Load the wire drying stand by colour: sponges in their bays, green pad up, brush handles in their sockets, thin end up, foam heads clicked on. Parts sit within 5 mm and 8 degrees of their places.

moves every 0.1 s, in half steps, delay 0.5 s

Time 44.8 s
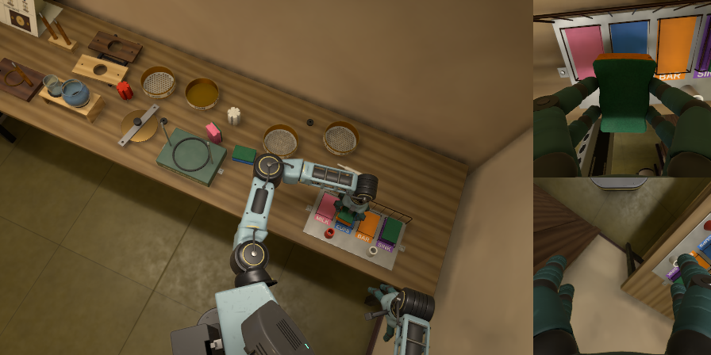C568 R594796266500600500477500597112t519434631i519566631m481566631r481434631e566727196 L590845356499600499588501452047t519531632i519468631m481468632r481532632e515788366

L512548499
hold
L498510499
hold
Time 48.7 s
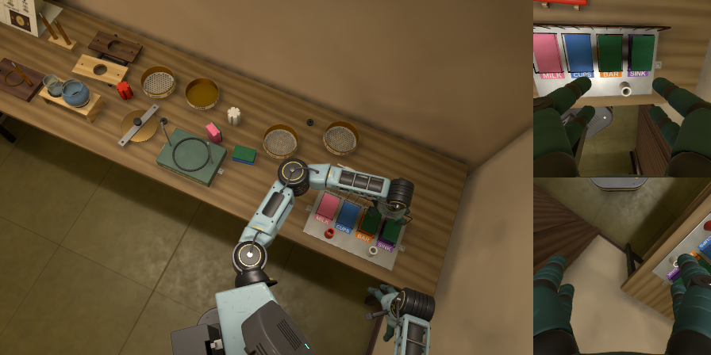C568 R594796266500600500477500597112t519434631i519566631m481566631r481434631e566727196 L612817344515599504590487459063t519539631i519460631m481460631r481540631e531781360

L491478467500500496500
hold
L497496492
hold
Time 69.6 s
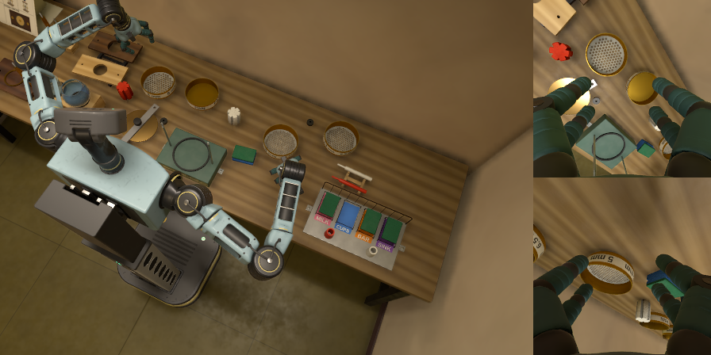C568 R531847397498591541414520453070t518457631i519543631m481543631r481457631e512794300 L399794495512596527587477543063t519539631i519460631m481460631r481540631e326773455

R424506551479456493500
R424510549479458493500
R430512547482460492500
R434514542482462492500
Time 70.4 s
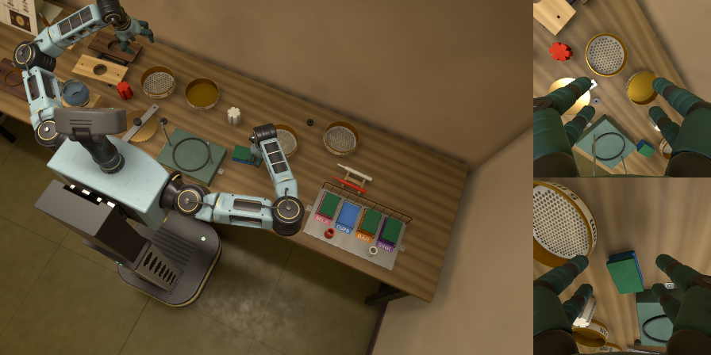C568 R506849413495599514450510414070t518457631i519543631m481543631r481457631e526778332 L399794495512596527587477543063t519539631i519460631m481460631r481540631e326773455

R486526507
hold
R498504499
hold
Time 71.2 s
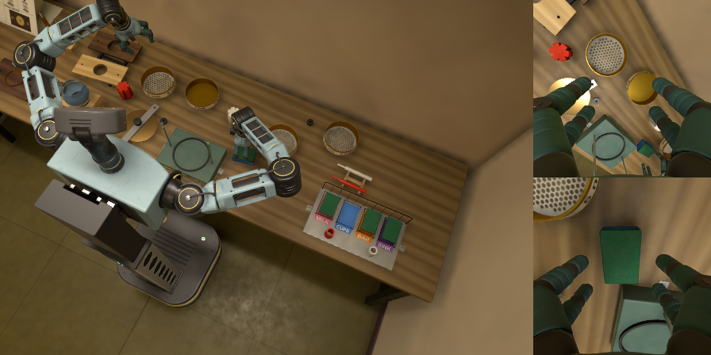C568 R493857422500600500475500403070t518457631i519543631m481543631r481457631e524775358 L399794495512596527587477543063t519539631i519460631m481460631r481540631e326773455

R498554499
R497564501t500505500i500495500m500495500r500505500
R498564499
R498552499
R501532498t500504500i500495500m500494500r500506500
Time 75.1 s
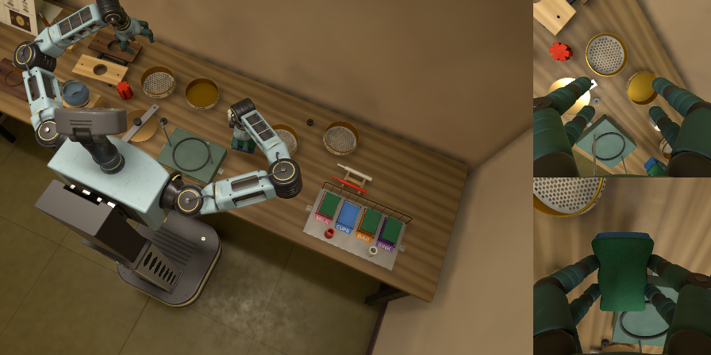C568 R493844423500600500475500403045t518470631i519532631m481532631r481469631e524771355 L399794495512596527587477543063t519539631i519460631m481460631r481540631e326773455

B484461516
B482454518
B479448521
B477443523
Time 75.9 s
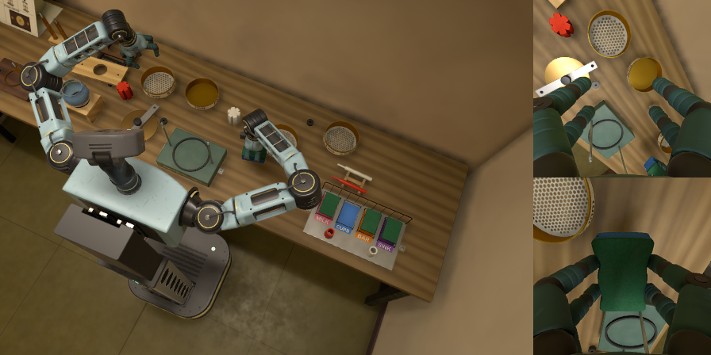C568 R504844411500600500481500402045t518470631i519532631m481532631r481469631e539771347 L406794477511596527584477549063t519539631i519460631m481460631r481540631e335773436

B475435526
B475437525
B476440524
B477444523
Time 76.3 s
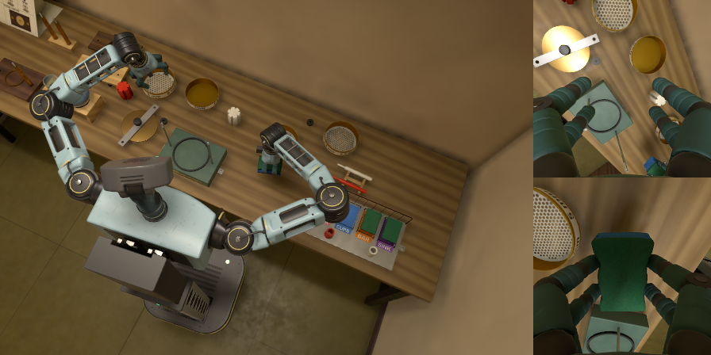C568 R519844398500600500488500401045t518470631i519532631m481532631r481469631e557771337 L416794457509596528580477555063t519539631i519460631m481460631r481540631e348773411

B479448521
B482454519
B485461516
B487468513
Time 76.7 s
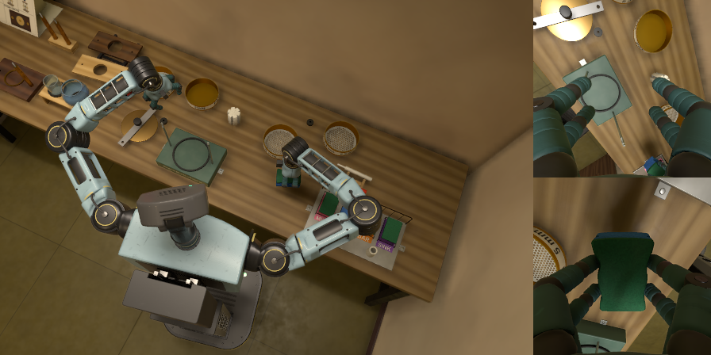C568 R536844386500600500496500400045t518470631i519532631m481532631r481469631e579771328 L429794436506596529576477561063t519539631i519460631m481460631r481540631e365773386

B490476510
B493484507
B496492503
hold
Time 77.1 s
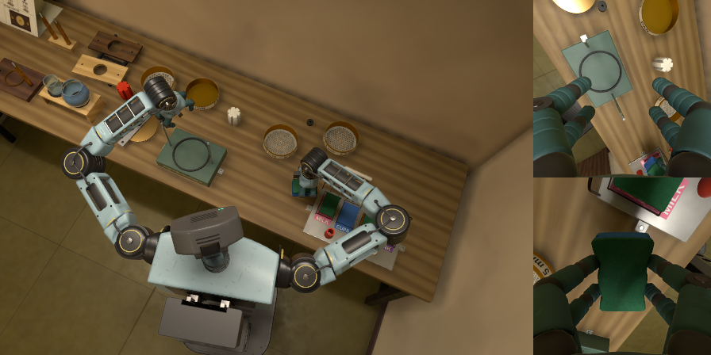C568 R550844378500600500502500400045t518470631i519532631m481532631r481469631e597771322 L440794421504596529572477565063t519539631i519460631m481460631r481540631e379773366

hold
hold
hold
hold
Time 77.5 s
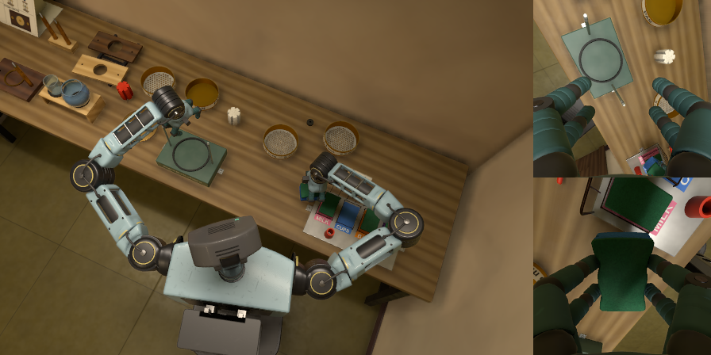C568 R556844374500600500505500400045t518470631i519532631m481532631r481469631e606771320 L445794415504596529570477567063t519539631i519460631m481460631r481540631e387773356

R507498494500494500500
R514498493500488500500
R525500489500478500500
R535500486500472500500
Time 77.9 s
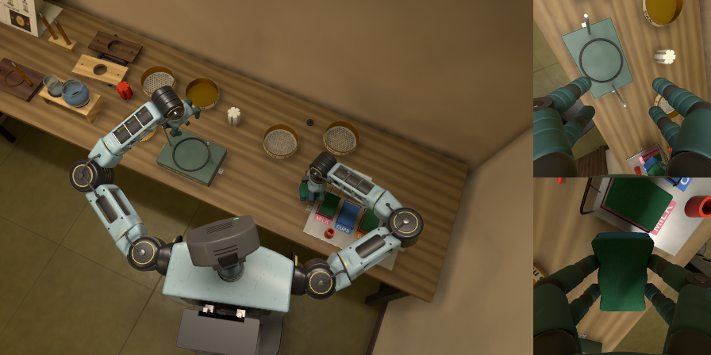C568 R556844374500600500505500400045t518470631i519532631m481532631r481469631e606771319 L444794415504596529570477567063t519539631i519460631m481460631r481540631e387773356

R546500482500464500500
R551498480500460500500
R554498479501456498500
R554498479501454498500
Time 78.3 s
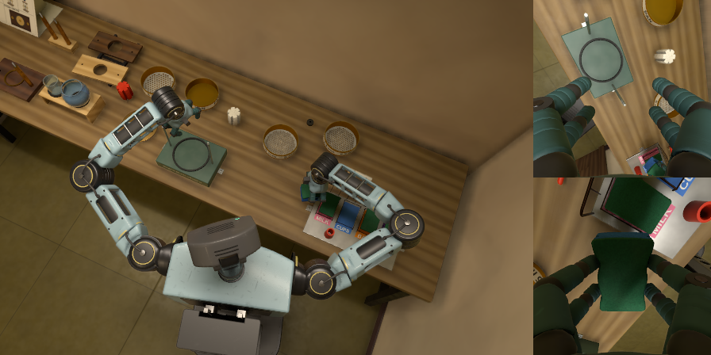C568 R557844374500600500509500400045t518470631i519532631m481532631r481469631e607771319 L445794415504596529570477567063t519539631i519460631m481460631r481540631e387773356

R555500477500454500500
R557502478500454500500
R557504478500456500500
R556506480501456498500
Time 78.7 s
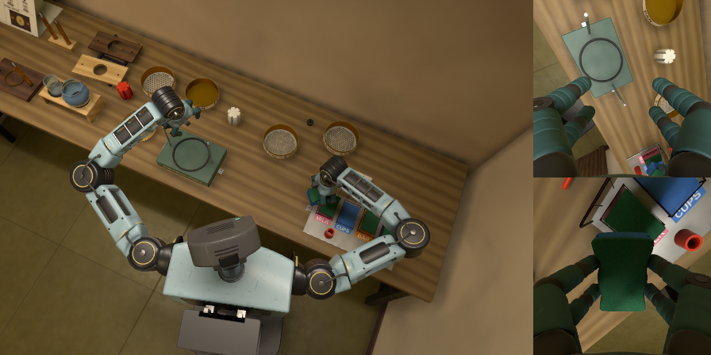C568 R563844372499600500526500403045t518470631i519532631m481532631r481469631e610773313 L445794415504596529570477567063t519539631i519460631m481460631r481540631e387773356

R554508479501456498500
R554510479501454498500
R554514479499456497500
R551520480498458499500
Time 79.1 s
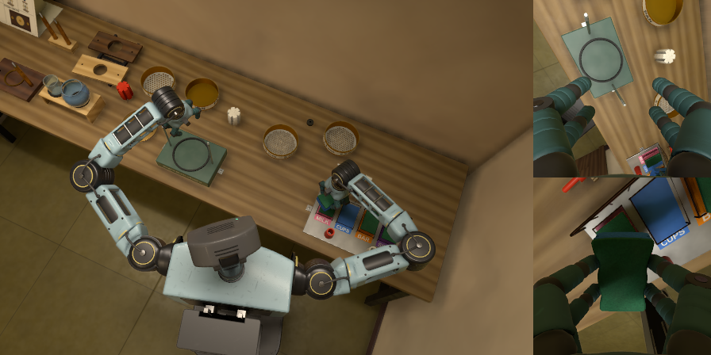C568 R574844368499600500553500415045t518470631i519532631m481532631r481469631e613776304 L445794415504596529570477567063t519539631i519460631m481460631r481540631e387773356

R549526481500462500500
R543532483500464500500
R538546485501468498500
R531558486501472498500
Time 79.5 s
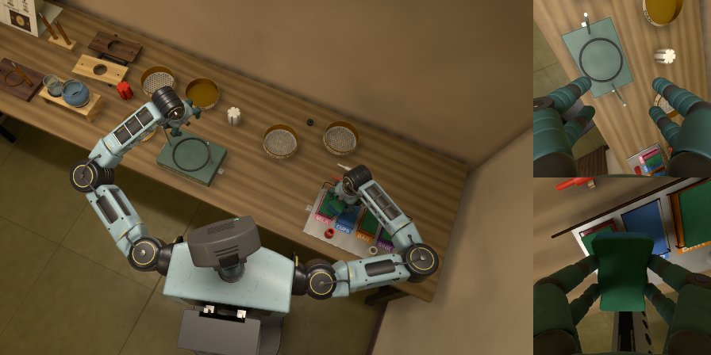C568 R583846365500600500573501432045t518470631i519532631m481532631r481469631e615779297 L445794415504596529570477567063t519539631i519460631m481460631r481540631e387773356

R521558492
R511548494500490500500
R503530497
hold
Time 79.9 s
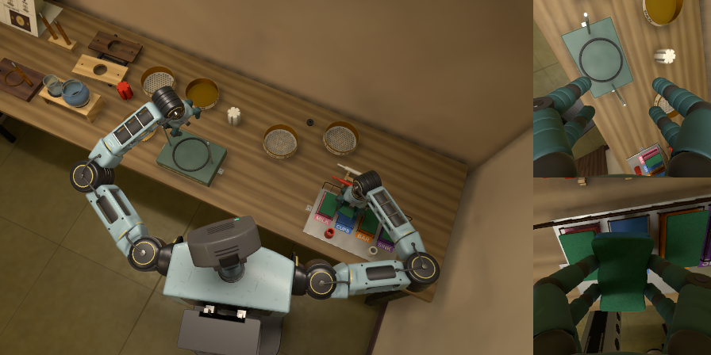C568 R591851362499600500586500449045t518470631i519532631m481532631r481469631e616782291 L445794415504596529570477567063t519539631i519460631m481460631r481540631e387773356

hold
hold
hold
hold
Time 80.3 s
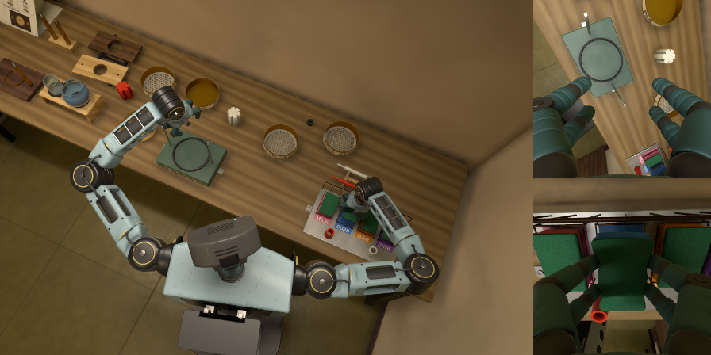C568 R595860361500600500591500459045t518470631i519532631m481532631r481469631e616783290 L445794415504596529570477567063t519539631i519460631m481460631r481540631e387773356

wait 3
R496508498
R496520500501500498500
R496532500
R497536501
R498534499
R499530497t500502500i500496500
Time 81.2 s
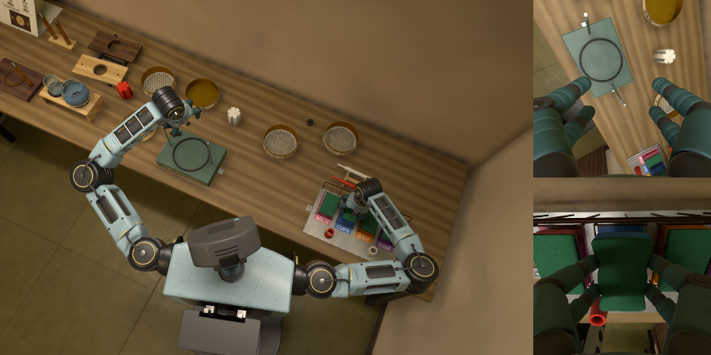C568 R595861361500600500591500459045t518470631i519532631m481532631r481469631e616784291 L445794415504596529570477567063t519539631i519460631m481460631r481540631e387773356

R499520497t500499500i500499500m500499500r500501500
Rt500494500i500504500m500504500r500496500
Rt500491500i500507500m500507500r500492500
Ri500506500m500506500
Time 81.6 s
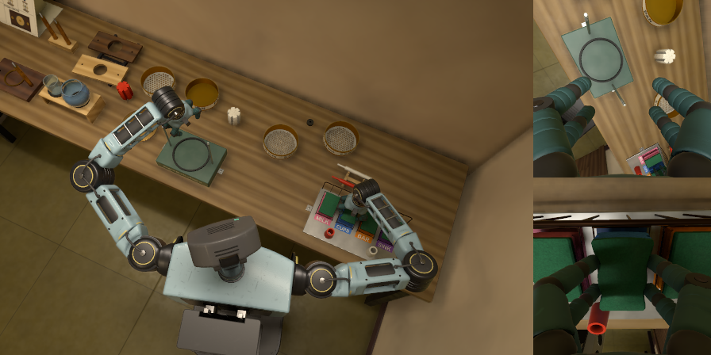C568 R594865361500600500591500459045t518470631i519532631m481532631r481469631e616784293 L445794415504596529570477567063t519539631i519460631m481460631r481540631e387773356

Rt500495500i500505500m500505500r500494500
Ri500502500m500503500r500498500
Rt500499500m500501500
hold
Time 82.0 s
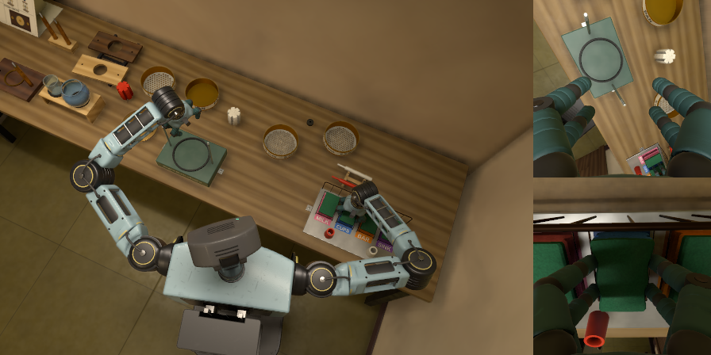C568 R594869361500600500591500459050t518467632i519534631m481534631r481467631e615784294 L445794415504596529570477567063t519539631i519460631m481460631r481540631e387773356

hold
R500482500
R499462502
R500434509500496500500
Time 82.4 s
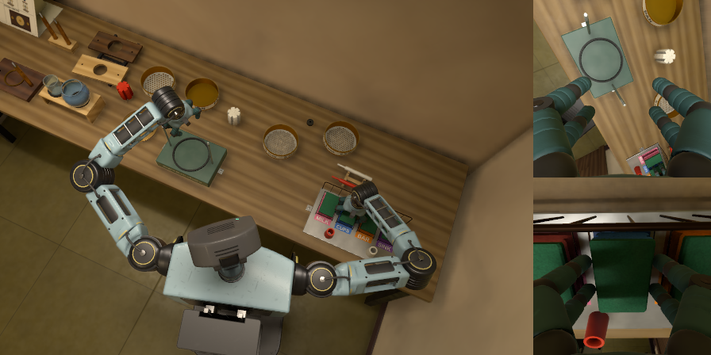C568 R594870361500600500591500459064t518460632i519540631m481540631r481460631e615784294 L445794415504596529570477567063t519539631i519460631m481460631r481540631e387773356

R504416520500490500500
R510410544500478500500
R515416568500468500500t500505500i500495500m500495500r500505500
R519434588500460500500t500511500i500489500m500489500r500511500
R519456597500456500500t500511500i500488500m500488500r500512500
R519476601500454500500t500512500i500488500m500488500r500512500
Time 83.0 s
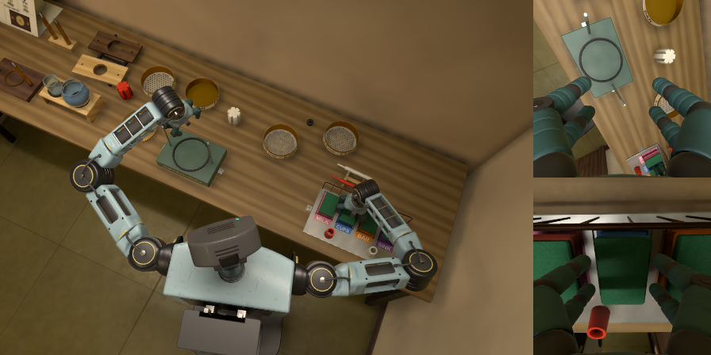C568 R594865362501600500591500459064t518460632i519540631m481540631r481460631e616784293 L445794415504596529570477567063t519539631i519460631m481460631r481540631e387773356

R519490601500452500500t500503499i500496499m500496499r500504499
R520500600501452498500t500507498i500490498m500490498r500510498e460490601
R520510600503454499500t500503499i500497499m500497499r500503499e454498600
R521522593503456499500t500506499i500493499m500493499r500507499e449510595
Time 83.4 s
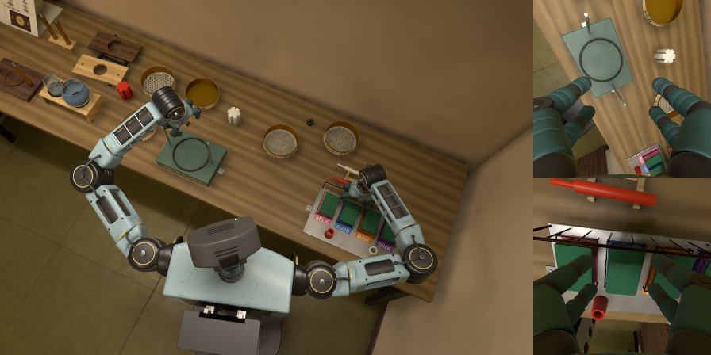C568 R597851371500600500597500474055t518465632i519536631m481536631r481464631e615781298 L445794415504596529570477567063t519539631i519460631m481460631r481540631e388773356

R519534584503460499500t500500501i500499500m500499500r500501500e446518587
R514552564503470499500t500503500i500494499m500494499r500506499e451530572
R511560543503474499500t500498501i500502501m500502501r500498501
R505550522503458499500
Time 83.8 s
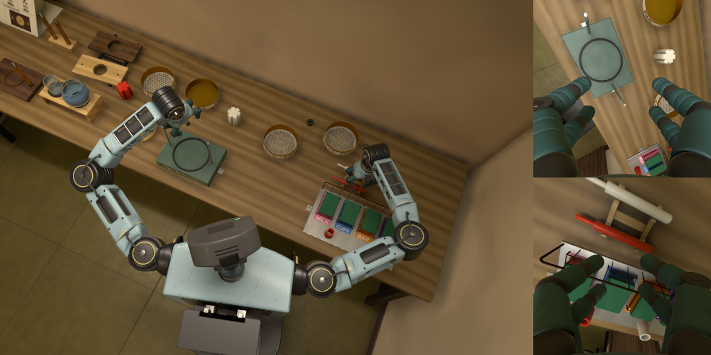C568 R600848389499600499600501500035t518474631i519525631m481526631r481475631e610778314 L445794415504596529570477567063t519539631i519460631m481460631r481540631e387773356

R503528508503436497500
R500512500503418497500
R501502498501408498500
R500500496500406500500
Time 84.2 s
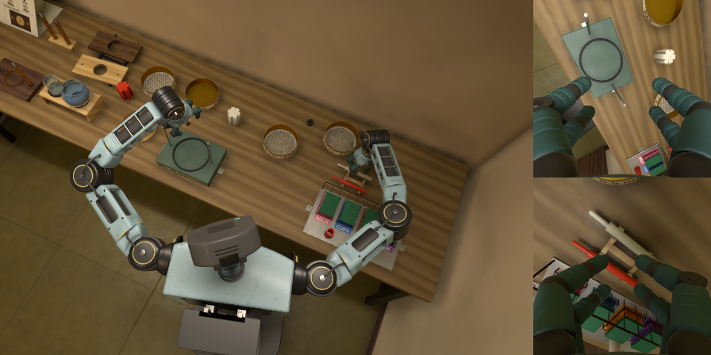C568 R603853403499600499597501523026t518478631i519520630m481521630r481480630e602780329 L445794415504596529570477567063t519539631i519460631m481460631r481540631e387773356

R499500497500410500500
R499500497500434500500
hold
R499498497
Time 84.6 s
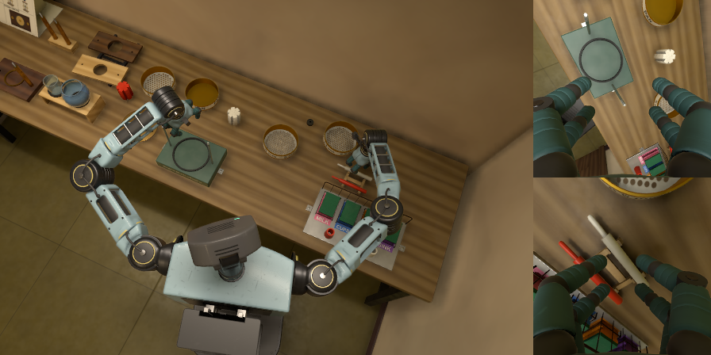C568 R604859406500600500586500552030t518477631i519522631m481522631r481478631e599784332 L445794415504596529570477567063t519539631i519460631m481460631r481540631e387773356

hold
hold
hold
R490512502
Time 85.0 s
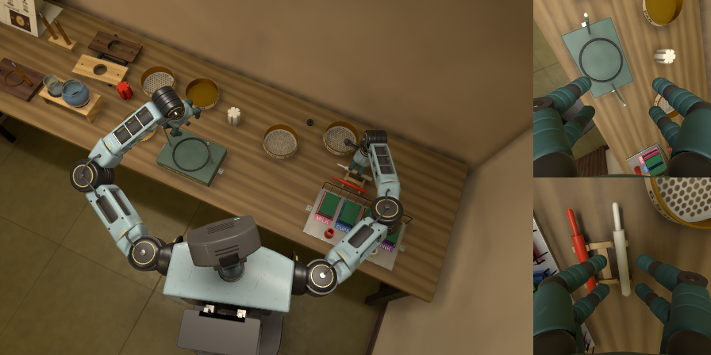C568 R604860406500600500550500586030t518477631i519523631m481523631r481477631e599785332 L445794415504596529570477567063t519539631i519460631m481460631r481540631e387773356

R484528506501500498500
R479550508
R479564508t500505500i500495500m500495500r500505500
R482564505t500504499i500494499m500494499r500506499
R491552500t500504500i500496500m500496500r500504500
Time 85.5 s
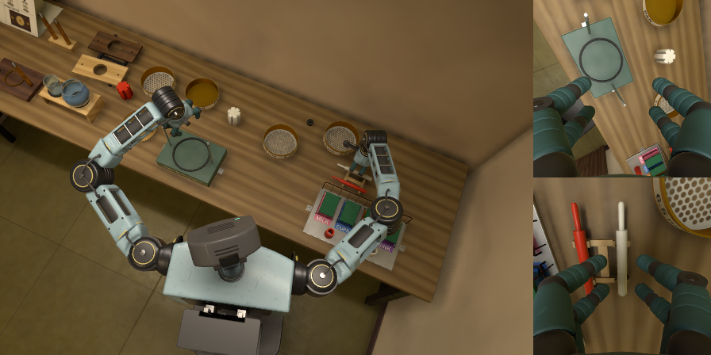C568 R604860406500600500545500589030t518477631i519523631m481523631r481477631e599785332 L445794415504596529570477567063t519539631i519460631m481460631r481540631e387773356

R496532498t500505499i500494498m500494498r500506498
Rt500499500i500500501m500500501r500500501
Rt500500501i500501500m500501500
R499500497t500504501i500497501m500497501r500503501
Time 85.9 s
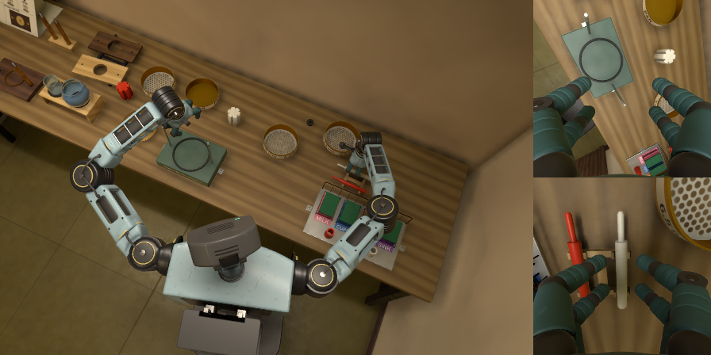C568 R601866408500600500545500589028t518478631i519522631m481522631r481478631e596788334 L445794415504596529570477567063t519539631i519460631m481460631r481540631e387773356

Rt500505500r500505500
Rt500506499i500495500m500496500r500506499
Rt500501500i500499500r500501500
Rt500506498i500493497m500492497r500508497
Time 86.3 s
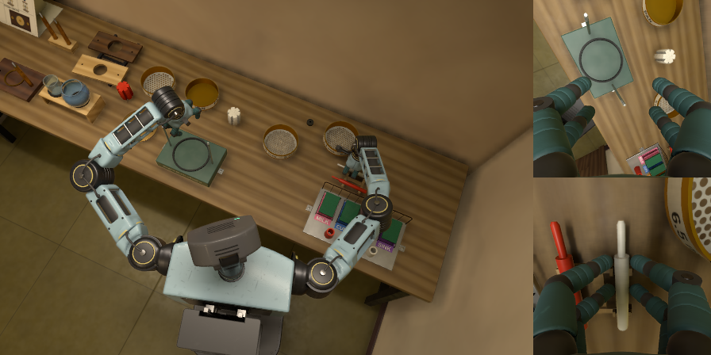C568 R600874408500600500545500589017t518483631i519516630m481516630r481484630e594792336 L445794415504596529570477567063t519539631i519460631m481460631r481540631e387773356

Rt500510496i500485494m500485494r500515494
R499496497t500514494i500480491m500480491r500520491
R499480497
R499460497t500512495i500481491
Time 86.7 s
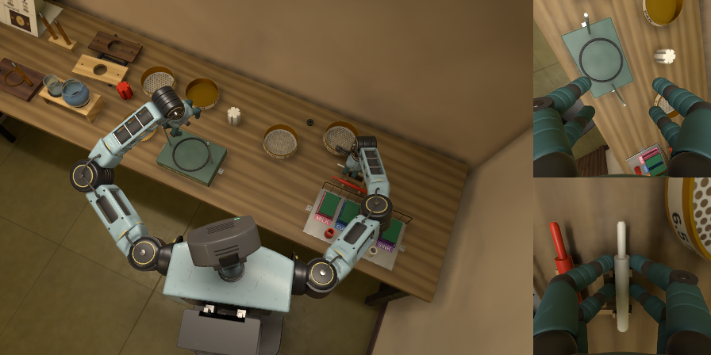C568 R600874408500600500545500589014t518485631i519515631m481515631r481485631e594792336 L445794415504596529570477567063t519539631i519460631m481460631r481540631e387773356

R499440497
R499432497
R499448497
R499470497
